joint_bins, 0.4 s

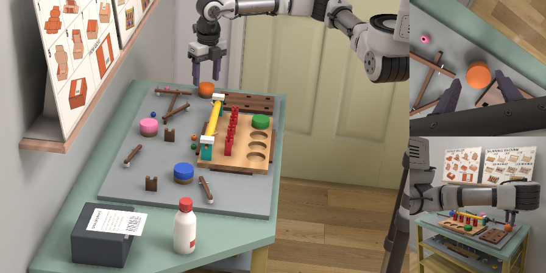R joints 59 95 -89 98 -85 91 -106, 758 -91 70, 0 0 -100, -57 -82 0, 63. Torso joints 615. Base. Camera 226 1707 953, 24 -83 -50, -95 -31 4

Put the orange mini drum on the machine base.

128 120 123 129 119 124 129 147 128 128 128 128
